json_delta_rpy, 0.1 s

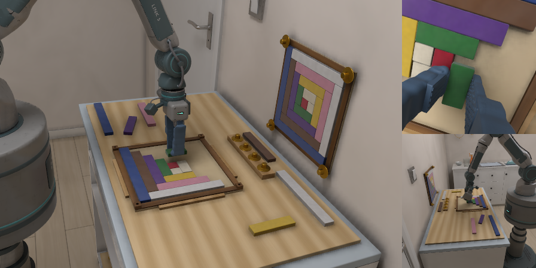R 495 -80 855, 0 -11 -99, 0 99 -11, 26. Base. Camera 171 -997 1446, 35 80 -49, 93 -37 6

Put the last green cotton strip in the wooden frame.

{"arm": {"position": {"x": -0.4, "y": -0.1, "z": 0.0}, "grip": 0.23}}
